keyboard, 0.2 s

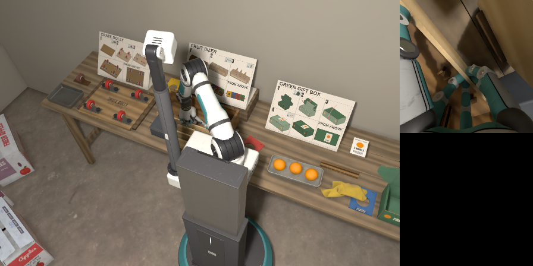R -168 1615 1358, 4 100 4, -89 2 45, 82, tips 0 -118 127, 10 -3 147, 10 11 149, -10 10 149, -9 -3 147. Base. Camera 1653, -5 78 62, 100 7 0

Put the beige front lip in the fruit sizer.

> r23 s4 j1 x15
